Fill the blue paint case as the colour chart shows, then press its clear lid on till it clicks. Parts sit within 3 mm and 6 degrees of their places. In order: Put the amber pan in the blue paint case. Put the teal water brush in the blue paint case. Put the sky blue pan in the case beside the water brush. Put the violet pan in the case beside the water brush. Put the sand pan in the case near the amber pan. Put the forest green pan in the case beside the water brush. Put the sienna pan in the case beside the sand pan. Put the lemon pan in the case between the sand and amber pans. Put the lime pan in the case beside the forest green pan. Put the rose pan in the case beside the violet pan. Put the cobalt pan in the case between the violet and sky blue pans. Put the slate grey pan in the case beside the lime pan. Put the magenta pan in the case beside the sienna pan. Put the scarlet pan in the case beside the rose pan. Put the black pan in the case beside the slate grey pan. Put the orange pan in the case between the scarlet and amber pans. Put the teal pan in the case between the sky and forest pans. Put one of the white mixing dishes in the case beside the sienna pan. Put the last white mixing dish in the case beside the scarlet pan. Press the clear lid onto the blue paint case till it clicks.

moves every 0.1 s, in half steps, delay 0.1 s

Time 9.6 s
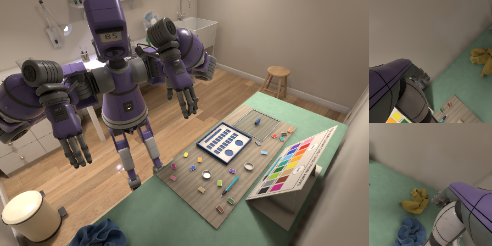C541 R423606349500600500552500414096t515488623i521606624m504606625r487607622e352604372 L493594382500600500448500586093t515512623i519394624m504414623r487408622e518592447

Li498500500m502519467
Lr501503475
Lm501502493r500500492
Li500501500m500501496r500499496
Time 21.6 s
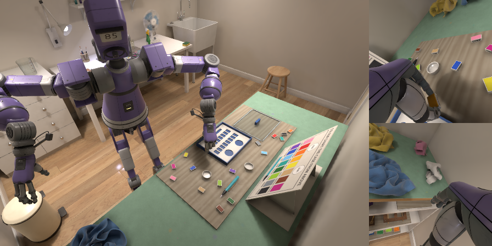C541 R357666355500600500510500401096t515488623i521606624m504606625r487607622e301599430 L526695429500600500488500599014t515473625i515432626m507456566r490459559e532623523

L564500544500464500500
L562500544500464500500
L564500544500464500500
L564502546500464500500
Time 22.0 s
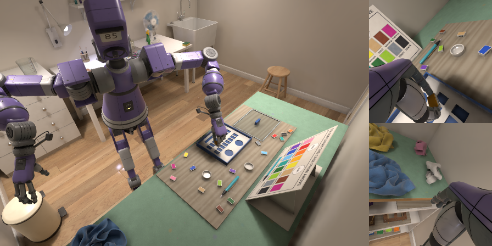C541 R357666355500600500510500401096t515488623i521606624m504606625r487607622e301599430 L539695438500600499462501592014t515473625i515432626m507455564r490458558e530616530

L560504542500464500500
L553508537502464500500
L541518528502468500500
L528526521500474498500
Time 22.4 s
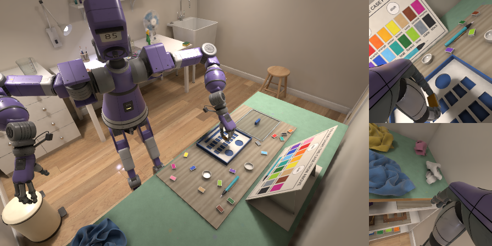C541 R357666355500600500510500401096t515488623i521606624m504606625r487607622e301599430 L552696448499600499438500578014t515473625i515432626m507455564r490458558e529612533

L515528512500484498500
L506526505
L500520500500498500500
hold
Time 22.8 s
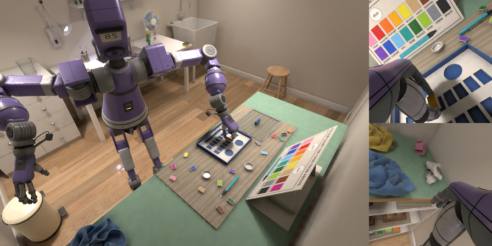C541 R357666355500600500510500401096t515488623i521606624m504606625r487607622e301599430 L556702451500600500428500570014t515473625i515432626m507455564r490458558e529614532

hold
hold
L500504496500498500500
L501510494500494500500
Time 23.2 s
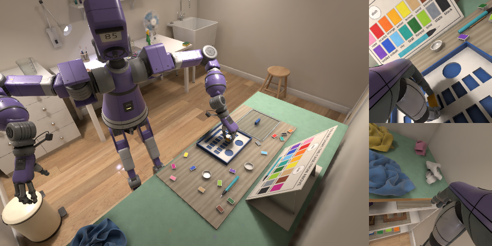C541 R357666355500600500510500401096t515488623i521606624m504606625r487607622e301599430 L556703451500600499428500569014t515473625i515432626m507455564r490458558e529615532

L500510496
L500508500
L500504500
hold
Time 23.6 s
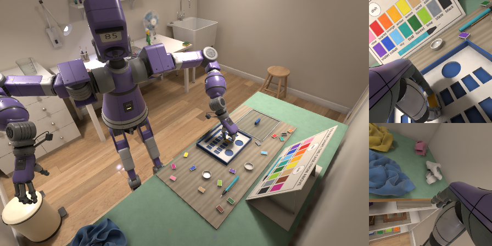C541 R357666355500600500510500401096t515488623i521606624m504606625r487607622e301599430 L556705450500600499426500567014t515473625i515432626m507455564r490458558e530617530

hold
Lt500496499i500504499
Lt500499500i500499500
Lt500501500
Lt500502500i500498500
Lt500502500i500498500
Lt500503500i500497500
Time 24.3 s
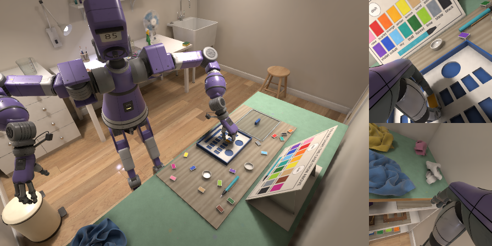C541 R357666355500600500510500401096t515488623i521606624m504606625r487607622e301599430 L556705450500600499426500567017t515475625i515430626m507455564r490458558e530617530

Lt500505500i500496500m500501504r500501503
Lt500504500m500500506r500501505
Lt500502500i500499500m500500506r500501506
Lm500500506r500500505
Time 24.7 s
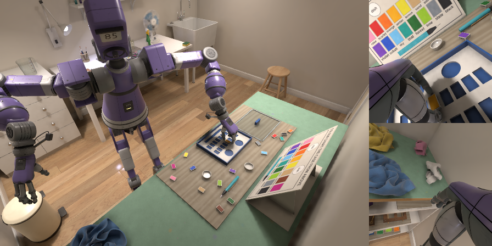C541 R357666355500600500510500401096t515488623i521606624m504606625r487607622e301599430 L556705450500600499426500567022t514479625i515427626m507456569r490459562e530617530

L500494500r500500503
L500480500
L500468500i500501500
L500466500
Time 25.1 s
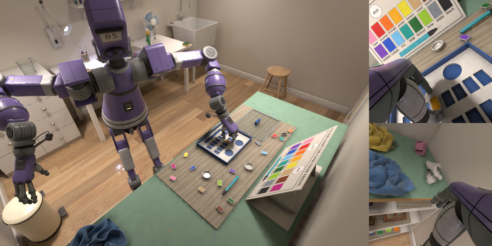C541 R357666355500600500510500401096t515488623i521606624m504606625r487607622e301599430 L556702450500600499426500567022t514479625i515427626m507456573r490459565e529616531

L500476502m500500501
L500488500
hold
hold
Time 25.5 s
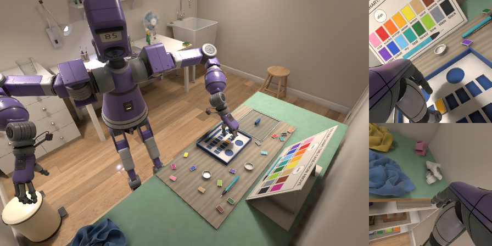C541 R357666355500600500510500401096t515488623i521606624m504606625r487607622e301599430 L556698450500600499426500567022t514479625i515428626m507456574r490459565e529613532

hold
L499500490t501494500i500506500
L498498476t501494499i501506499m500500499
L498498456t501497500i500503500m499500500
L500498436t500498499i500503499
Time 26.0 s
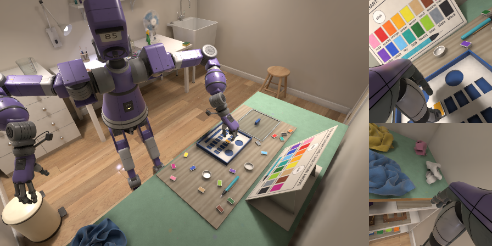C541 R357666355500600500510500401096t515488623i521606624m504606625r487607622e301599430 L556697448500600499426500567016t515475625i515432626m507456574r490459565e529615531

L500496420t500495499i500506499m500500499r500500499e518546443
L499494409500502500500t500499500i500501500m500500501r500500501
L497494403500502498500t500496499i500504499m500500499r500500499
L497498405t499502501i499497501m500500501r500500501
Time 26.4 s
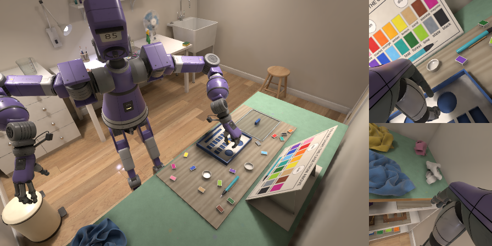C541 R357666355500600500510500401096t515488623i521606624m504606625r487607622e301599430 L556697428499600500427500568010t515471624i516436625m506456574r490460566e534627516

L497496403
L498498401t500502501
L499500403500502500500
L499500405
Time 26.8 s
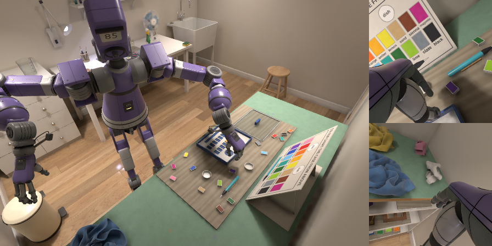C541 R357666355500600500510500401096t515488623i521606624m504606625r487607622e301599430 L556696407499600500427500568013t515473625i515433626m506456574r490459566e534636496

L498502417e490514421
L497506427
L499510450
L499514468
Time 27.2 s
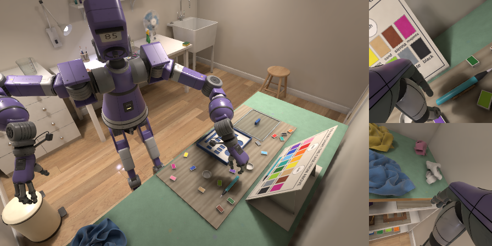C541 R357666354500600500510500401096t515488623i521606624m504606625r487607622e301599430 L555697392499600500427499569013t515473625i515433626m506456574r490459566e532638484

L501514486
L500512496
L500508500500502498500
hold
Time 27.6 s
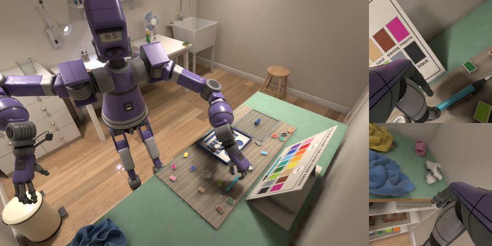C541 R357666355500600500510500401096t515488623i521606624m504606625r487607622e301599430 L555699387500600500427500569013t515473625i515433626m506456574r490459566e530640479

hold
hold
L500518502
L500534502498498502500
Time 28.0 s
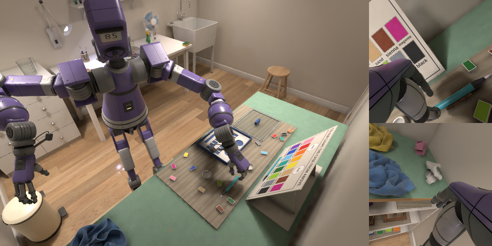C541 R357666355500600500510500401096t515488623i521606624m504606625r487607622e301599430 L556700387500600500428500569013t515473625i515433626m506456574r490459566e530640479

L500536500
L500526500
L500514500
hold
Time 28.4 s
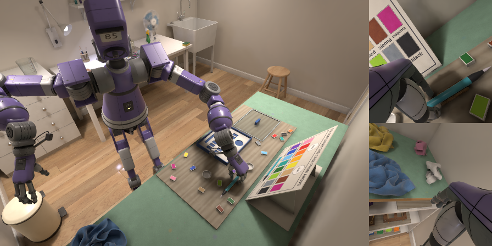C541 R357666355500600500510500401096t515488623i521606624m504606625r487607622e301599430 L556707387499600499427500569013t515473625i515433626m506456574r490459566e529643478

hold
Lt500496500i500504500
Lt500494500i501507500
Lt500494500
Lt500495500i501507500
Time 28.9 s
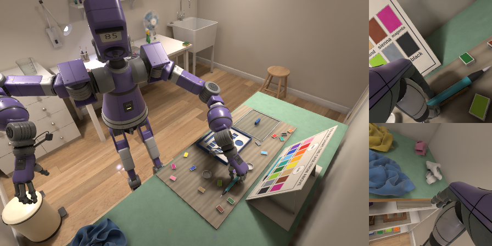C541 R357666355500600500510500401096t515488623i521606624m504606625r487607622e301599430 L556707387500600499427500569007t515469625i515437626m506456574r490459566e529643478

Lt500495500i501507500
L500502500t500497500i501507500
Lt500494498i501508497m500500499r500500499
Lt501487495i502513494m500500497r500500497
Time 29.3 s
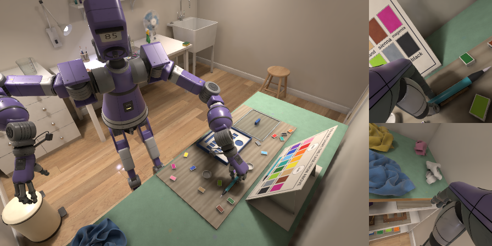C541 R357666355500600500510500401096t515488623i521606624m504606625r487607622e301599430 L556707387500600499427500569003t515466625i516441627m506456574r490459566e529643478

Lt502481493i503518492
Lt502482493i503517493m500500497r500500497
L498498500t502482494i503518493m500500497r500500497
L498486500m500500497
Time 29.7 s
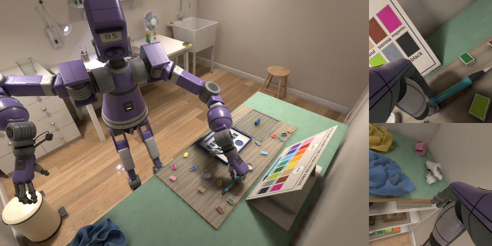C541 R357666355500600500510500401096t515488623i521606624m504606625r487607622e301599430 L556707387500600499427500569001t515465624i516442626m506456571r490459563e529643478

L500470502m500500497r500500497
L501456512502500500500
L499450528506500503500m500500497r500499497
L497456550508500505500
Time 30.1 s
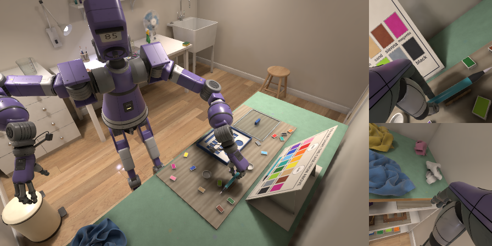C541 R357666355500600500510500401096t515488623i521606624m504606625r487607622e301599430 L555700389499600500427499569001t515465624i516442626m506456568r490459559e530641480

L493468572509500507500e520468560
L491486594511498509500m500500497r500499498e519468576
L492496604509498509500e514470586
L491502612509500507500
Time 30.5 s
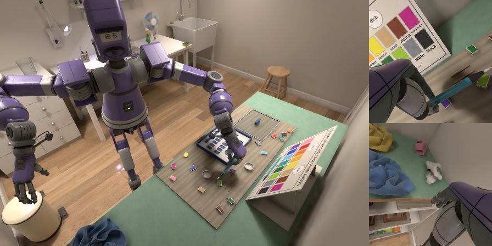C541 R357666355500600500510500401096t515488623i521606624m504606625r487607622e301599430 L553695406495600507427491568001t515465624i516442626m507456565r490458557e534635492

L489502611511500507500
L489502611511500509500
L489500613511500509500
L491500614509500509500
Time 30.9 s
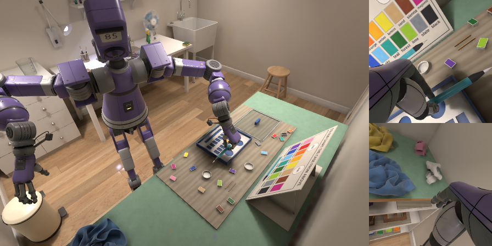C541 R357666355500600500510500401096t515488623i521606624m504606625r487607622e301599430 L551695430490599514428483567001t515465624i516442626m507456564r490458556e535628512

L491502614509500509500
L489502609511500509500
L489502607511498507500
L491506596509498507500
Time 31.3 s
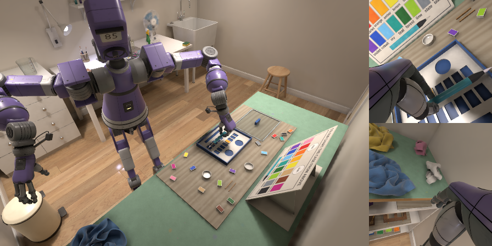C541 R357666355500600500510500401096t515488623i521606624m504606625r487607622e301599430 L548695455484597520429475565001t515465624i516442626m507456564r490458556e530615529

L494510584509500509500
L496518560507500507500
L496524538508500505500
L498522518
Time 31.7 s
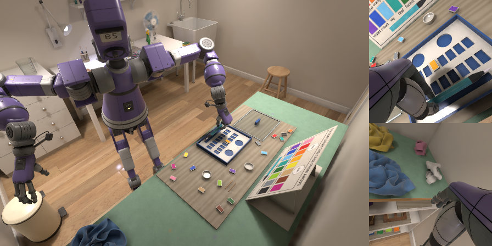C541 R357666355500600500510500401096t515488623i521606624m504606625r487607622e301599430 L546698471480594526430468563001t515465624i516442626m507456564r490458556e526606538

L499518506502500502500
L500510500
hold
hold
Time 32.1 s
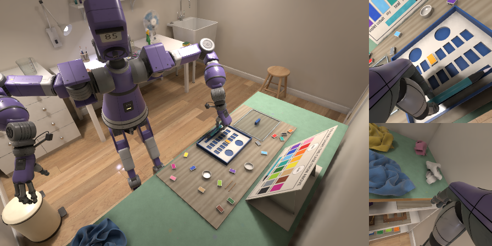C541 R357666355500600500510500401096t515488623i521606624m504606625r487607622e301599430 L546701472478594527430466563001t515465624i516442626m507456564r490458556e526607537

L500508500500498498500
L500516500500496498500
L500516498
L500512498
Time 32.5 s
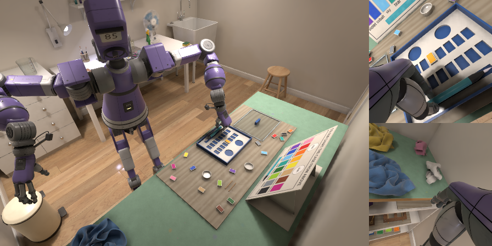C541 R357666355500600500510500401096t515488623i521606624m504606625r487607622e301599430 L546703472479594527429466561001t515465624i516442626m507456564r490458556e526608537

hold
L500502502
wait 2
Lt501487495i502513495m500499499r500499500
Lt501495499i501505499m500500499r500499500
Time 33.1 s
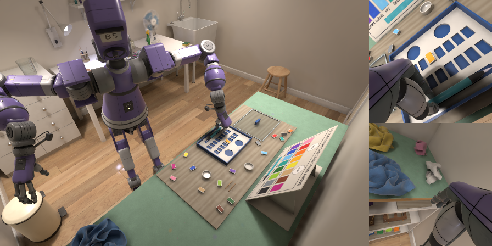C541 R357666355500600500510500401096t515488623i521606624m504606625r487607622e301599430 L546704472479594527429466561001t515465624i516442626m507456564r490458556e527609536

Lt500501500i500499500m500501500r500501500
Lt500501500m500501501r500501500
Lt500501500i500497500
Lt500501500i499497500
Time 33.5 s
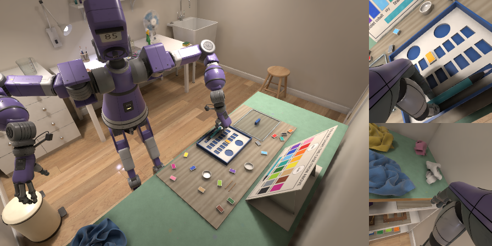C541 R357666355500600500510500401096t515488623i521606624m504606625r487607622e301599430 L546704472479594527429466561004t515468625i516442626m507456564r490458556e527608536

Lt500502500i499495500
Lt500502499i499495500
Lt500502499i499495500
Lt500502500i499495501
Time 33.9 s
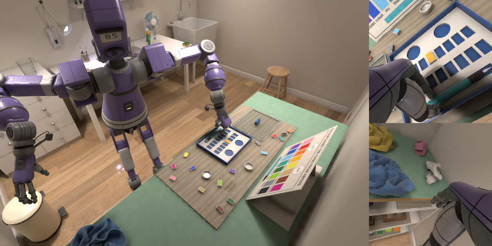C541 R357666355500600500510500401096t515488623i521606624m504606625r487607622e301599430 L546704472479594527429466561006t515469624i516439625m507456564r490458556e527608536

L500500500t500501500
L500490500t500499500i500499500m500500510r500502510
L500478500t501493499i501505499m500500509r500502508
L500472500t500500501i500501500m500500505r500501506
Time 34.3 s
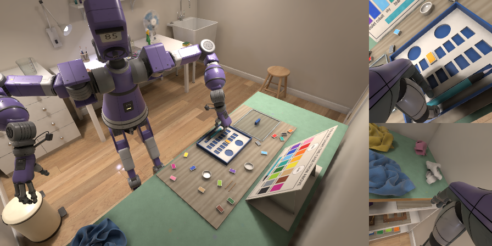C541 R357666355500600500510500401096t515488623i521606624m504606625r487607622e301599430 L546702472479594527429466561008t515469624i515437625m507457569r490460561e526608536

L500472498m499500502r500500503
L500484500m499500502
L500494500t500501500
Li500499500
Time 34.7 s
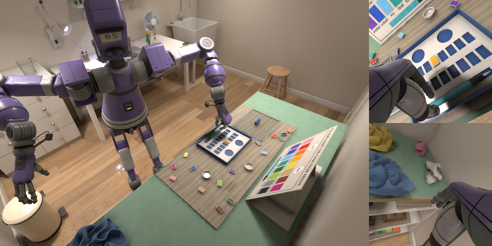C541 R357666355500600500510500401096t515488623i521606624m504606625r487607622e301599430 L546698472479594527429466561007t515469625i515438625m506457573r490460566e525606538

hold
L502500498t500502500i500498500
L511500491498496498500t500508500i499492500
L522500484494492495500t500509500i499491500
L539498470493488493500
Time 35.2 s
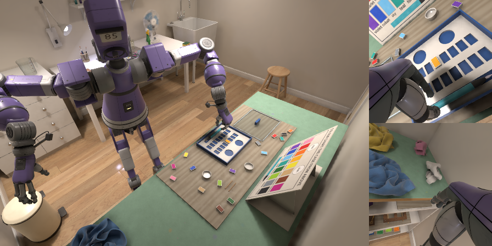C541 R357666355500600500510500401096t515488623i521606624m504606625r487607622e301599430 L548698471479594526427468560013t515473625i515434625m506456574r490460566e526606538

L554498457491484493500
L570498445491482491500i500499500
L578496439491482489500
L583496436491484489500
